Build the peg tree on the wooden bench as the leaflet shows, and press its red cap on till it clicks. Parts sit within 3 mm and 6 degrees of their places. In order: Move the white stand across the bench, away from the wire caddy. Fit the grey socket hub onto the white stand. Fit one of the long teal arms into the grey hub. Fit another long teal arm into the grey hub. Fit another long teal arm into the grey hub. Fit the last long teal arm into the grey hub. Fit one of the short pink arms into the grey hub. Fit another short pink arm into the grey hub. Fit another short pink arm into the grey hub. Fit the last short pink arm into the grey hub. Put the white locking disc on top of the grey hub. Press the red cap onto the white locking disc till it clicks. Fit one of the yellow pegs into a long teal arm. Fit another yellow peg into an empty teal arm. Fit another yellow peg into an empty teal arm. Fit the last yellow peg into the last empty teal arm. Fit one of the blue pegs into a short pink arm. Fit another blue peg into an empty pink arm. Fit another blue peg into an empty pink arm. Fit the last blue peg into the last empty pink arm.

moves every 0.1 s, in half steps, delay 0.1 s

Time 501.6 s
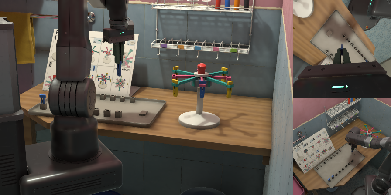C518 R483597650501600501413501451007e451496573

R615466478499556497500
R617472479499552497500
R615478478500546496500
R607488480499538497500
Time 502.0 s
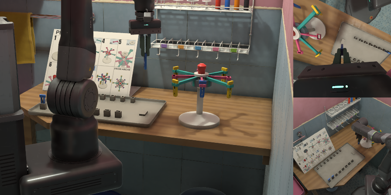C518 R504590646502600501401502485007e454496575

R596496483499528497500
R574510486499516497500
R548518489
R524522495
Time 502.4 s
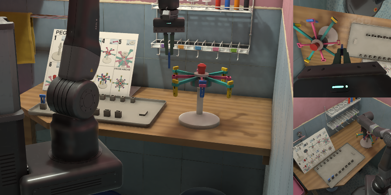C518 R526590642504600500400504507007e463498581

R507520500
R500514500
R498508499
R498504499
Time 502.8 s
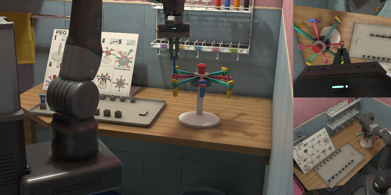C518 R528593642504600500400504507007e464499583

hold
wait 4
R498498496
hold
hold
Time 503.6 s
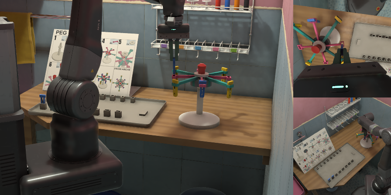C518 R528594642504600500400504507007e464499583

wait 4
R498500499
R498504499
R499506497
R499508497
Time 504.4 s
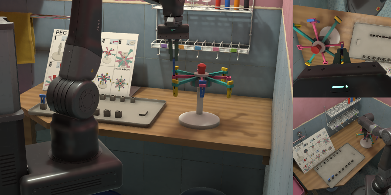C518 R527595642504600500400504507007e464499583

R499510497
R498512499498500499500
R501512498
R501510498
